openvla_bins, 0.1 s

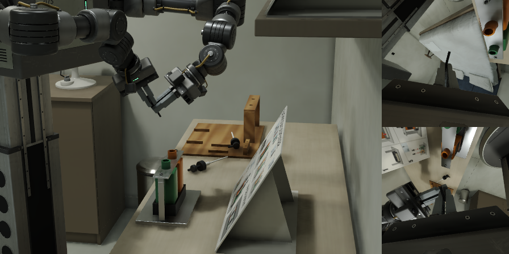R -112 -73 1733, 37 63 68, -87 49 3, 4. L -98 -56 1754, -77 64 -3, 46 53 -71, 5. Camera 733, -1 -96 -29

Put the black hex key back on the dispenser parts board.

128 128 128 127 129 128 103 128 128 128 128 128 128 1
